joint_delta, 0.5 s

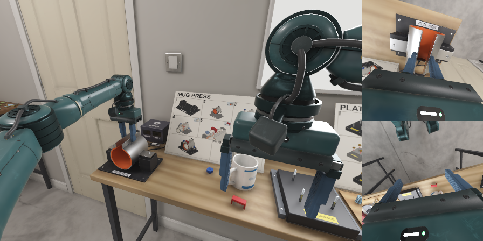R joints 121 15 -87 98 -59 96 -95, 353 7 232, 0 0 -100, 0 100 0, 110. L joints 103 46 -97 43 94 -98 2, 569 475 128, 0 0 -100, -8 100 0, 32. Torso joints 266. Base. Head 25 21. Camera 114 39 433, 85 39 -37, 42 -91 0

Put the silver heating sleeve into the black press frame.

L492502502504499506502469
